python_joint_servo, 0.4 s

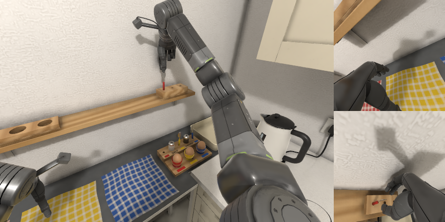R joints 105 56 -57 63 46 -106 33, 503 -561 434, -1 0 -100, 70 -71 0, 30, tips 15 24 124, 24 70 126, 7 70 126, -10 40 66, -21 39 59. L joints 53 3 -48 95 14 -103 50, 513 -17 135, 0 0 -100, -100 0 0, 96, tips 15 12 123, 21 -106 124, 4 -106 125, -13 -107 122, -28 -104 102. Torso joints 383. Base. Head -49 30. Camera 53 -71 598, 57 -65 -50, -75 -66 0
right.servo_j([1.835, 0.979, -0.989, 1.096, 0.805, -1.850, 0.582])
right.gripper.move(0.030)
right.move_thumb(0.015, 0.024, 0.124)
right.move_index(0.024, 0.070, 0.126)
right.move_middle(0.007, 0.070, 0.126)
right.move_ring(-0.010, 0.040, 0.066)
right.move_little(-0.021, 0.039, 0.059)
left.servo_j([0.920, 0.054, -0.839, 1.660, 0.244, -1.800, 0.871])
left.gripper.move(0.096)
left.move_thumb(0.015, 0.012, 0.123)
left.move_index(0.021, -0.106, 0.124)
left.move_middle(0.004, -0.106, 0.125)
left.move_ring(-0.013, -0.107, 0.122)
left.move_little(-0.028, -0.104, 0.102)
torso.move(0.383)
base.move(0.000, 0.000, 0.000)
head.move(-0.851, 0.519)

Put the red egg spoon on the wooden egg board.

right.servo_j([1.817, 0.990, -0.984, 1.117, 0.809, -1.843, 0.595])
right.gripper.move(0.031)
